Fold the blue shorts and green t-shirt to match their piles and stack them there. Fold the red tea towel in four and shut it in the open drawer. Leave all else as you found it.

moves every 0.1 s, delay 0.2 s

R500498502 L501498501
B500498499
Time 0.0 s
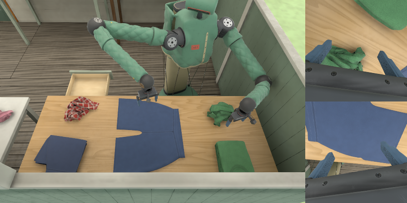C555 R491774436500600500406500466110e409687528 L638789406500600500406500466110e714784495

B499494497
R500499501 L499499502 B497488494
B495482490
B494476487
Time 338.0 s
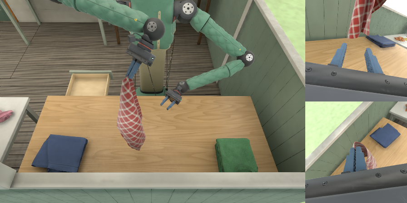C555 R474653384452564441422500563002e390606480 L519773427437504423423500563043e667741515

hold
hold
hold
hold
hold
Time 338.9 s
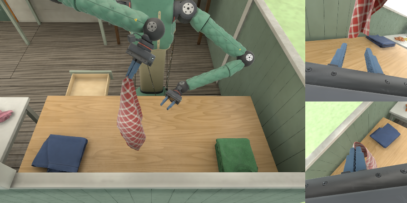C555 R474653384452564441422500563002e390606480 L519773427437504423423500563043e667741515

hold
hold
hold
hold
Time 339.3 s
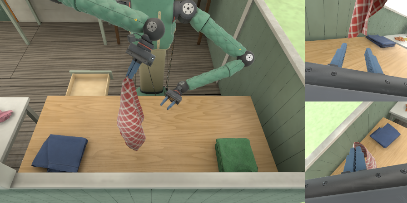C555 R474653384452564441422500563002e390606480 L519773427437504423423500563043e667741515

hold
hold
hold
hold
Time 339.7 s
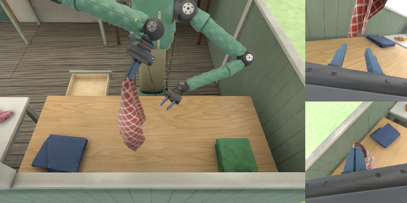C555 R474653384452564441422500563002e390606480 L519773427437504423423500563043e667741515

hold
hold
hold
hold
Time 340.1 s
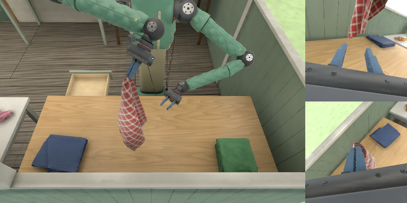C555 R474653384452564441422500563002e390606480 L519773427437504423423500563043e667741515

hold
hold
hold
hold
hold
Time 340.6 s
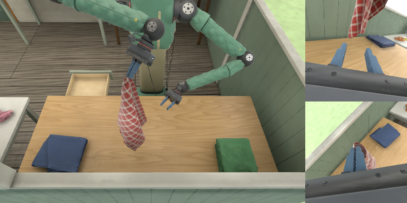C555 R474653384452564441422500563002e390606480 L519773427437504423423500563043e667741515

hold
hold
hold
hold
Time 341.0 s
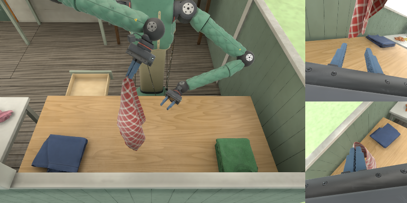C555 R474653384452564441422500563002e390606480 L519773427437504423423500563043e667741515

hold
hold
hold
hold
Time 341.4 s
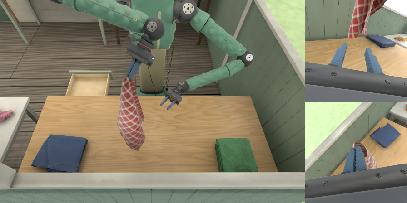C555 R474653384452564441422500563002e390606480 L519773427437504423423500563043e667741515

hold
hold
hold
hold
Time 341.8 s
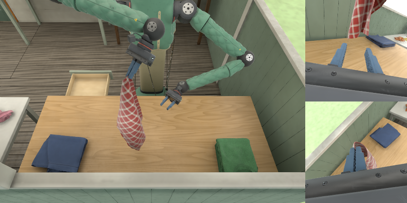C555 R474653384452564441422500563002e390606480 L519773427437504423423500563043e667741515

hold
hold
hold
hold
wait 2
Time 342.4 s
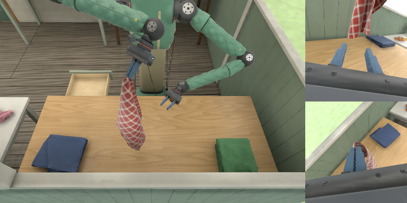C555 R474653384452564441422500563002e390606480 L519773427437504423423500563043e667741515

hold
hold
hold
hold
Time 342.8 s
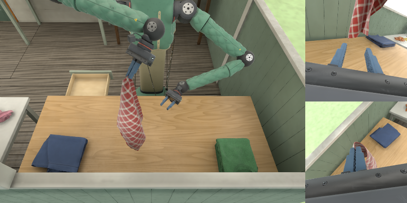C555 R474653384452564441422500563002e390606480 L519773427437504423423500563043e667741515

hold
hold
hold
hold
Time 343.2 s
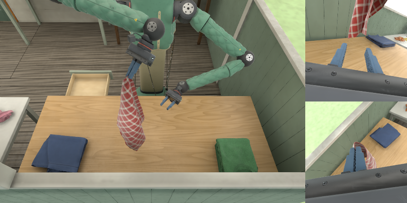C555 R474653384452564441422500563002e390606480 L519773427437504423423500563043e667741515

hold
hold
hold
hold
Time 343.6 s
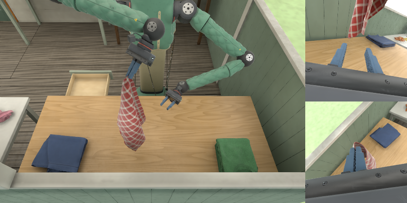C555 R474653384452564441422500563002e390606480 L519773427437504423423500563043e667741515

hold
hold
hold
hold
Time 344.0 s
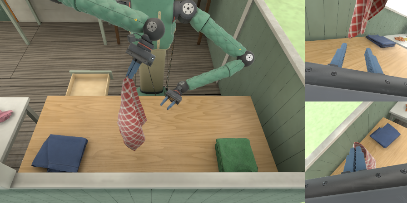C555 R474653384452564441422500563002e390606480 L519773427437504423423500563043e667741515

hold
hold
hold
hold
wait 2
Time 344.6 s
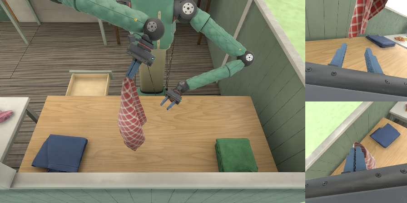C555 R474653384452564441422500563002e390606480 L519773427437504423423500563043e667741515

hold
hold
hold
hold
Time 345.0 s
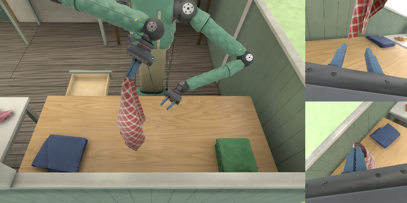C555 R474653384452564441422500563002e390606480 L519773427437504423423500563043e667741515

hold
hold
hold
hold
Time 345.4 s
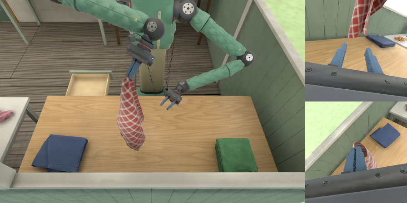C555 R474653384452564441422500563002e390606480 L519773427437504423423500563043e667741515

hold
hold
hold
hold
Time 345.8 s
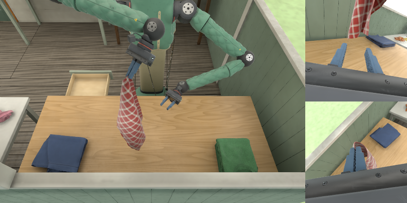C555 R474653384452564441422500563002e390606480 L519773427437504423423500563043e667741515

hold
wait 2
L493499498500500501504
L486499494499500501510
L479498490498500502500
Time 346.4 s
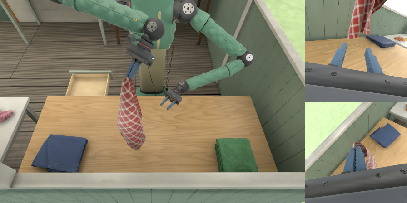C555 R474653384452564441422500563002e390606480 L518773426437503423423500563043e666742515

L474498487497500502507
L472499486497500502500
L470498486497500502507
L471498486497500502500
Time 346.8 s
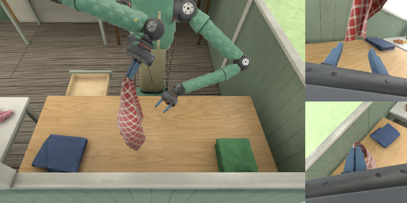C555 R474653384452565441422500563002e390607480 L508773421437499423423500564060e658748507

L472498486497500502506
L471498486497500503500
L473499486497500503503
L478499489
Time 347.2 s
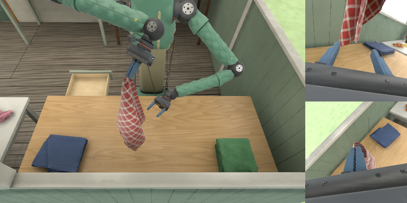C555 R474653384452564441422500563002e390606480 L496773414437493423423500564073e647755499

L484498493498500501500
L491498497
hold
hold
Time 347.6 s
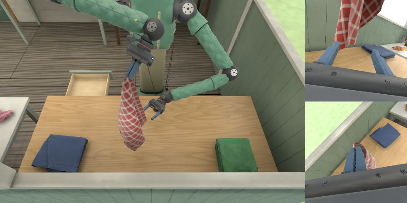C555 R474653384452565441422500563002e390606480 L489773410437489423423500564076e640760496

hold
hold
hold
hold
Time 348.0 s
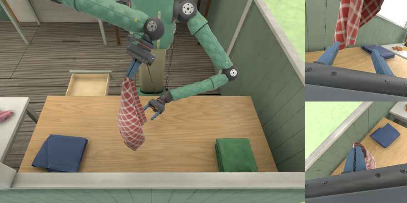C555 R474653384452564441422500563002e390606480 L489773410437489423423500564076e640759496

hold
hold
hold
hold
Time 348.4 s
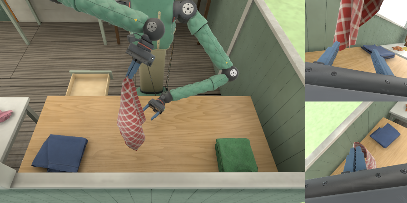C555 R474653384452565441422500563002e390606480 L489773410437489423423500564076e640759496

hold
hold
hold
hold
